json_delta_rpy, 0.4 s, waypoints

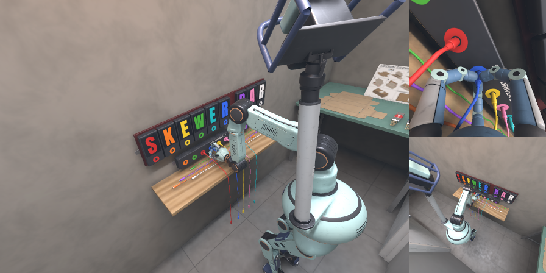R 574 99 864, 100 0 -5, 2 -87 50, 7, tips 0 -10 131, 10 6 131, -11 6 132. Base. Camera -244 711 1661, 68 -47 -56, -62 -78 -10

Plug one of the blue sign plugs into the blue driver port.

{"arm": {"position": {"x": 0.3, "y": 0.2, "z": -0.1}, "grip": 0.06, "thumb": {"thumb_x": 0.0, "thumb_y": -2.6, "thumb_z": -0.1}, "index": {"index_x": 1.9, "index_y": 1.0, "index_z": 0.1}, "middle": {"middle_x": -2.1, "middle_y": 1.0, "middle_z": 0.1}}, "base": {"forward": 0.2, "left": 0.0, "turn_left": 0.0}}
